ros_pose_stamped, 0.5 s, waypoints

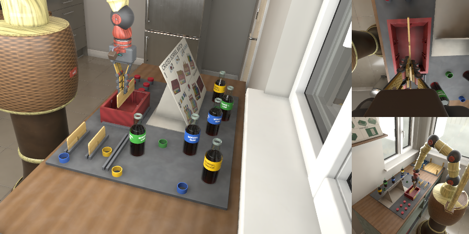R 449 -85 146, 0 0 -100, 99 -10 0, 3. Base. Camera 747 -1034 649, -7 84 -53, 99 14 9
pose: {position: {x: 0.4494, y: -0.0846, z: 0.1462}, orientation: {x: 0.742, y: 0.671, z: 0.001, w: 0.001}}
gripper: {position: 0.0029}
base: {forward: 0.0000, left: 0.0000, turn_left: 0.000}

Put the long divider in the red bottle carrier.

pose: {position: {x: 0.4502, y: -0.0846, z: 0.1085}, orientation: {x: 0.742, y: 0.671, z: 0.001, w: 0.000}}
gripper: {position: 0.0004}
